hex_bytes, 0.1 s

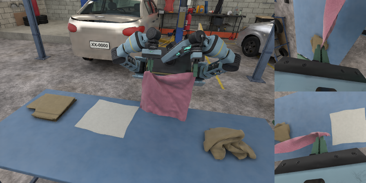R 84 399 923, -8 91 -40, -98 0 20, 3. L 341 400 873, 1 91 -42, 21 41 89, 2. Base. Camera 1588, 1 51 86, 100 -2 0

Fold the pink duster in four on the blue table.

7897F07E18017E1804FFF7E28727DE7DE7F97F7F3A800800800
